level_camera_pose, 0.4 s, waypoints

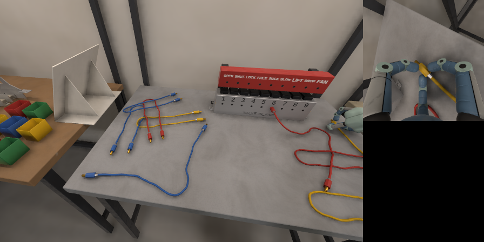R 695 449 497, 11 77 62, -13 63 -76, 21, tips 0 -19 133, 17 8 132, -17 8 132. Base. Camera 1318, 0 66 75, 100 0 0
R674612374511577562487563424021t500500500i500500500m500500500 B500500500

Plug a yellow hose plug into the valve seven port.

R674614375511577562487563424000t500510495i486494492m514494492
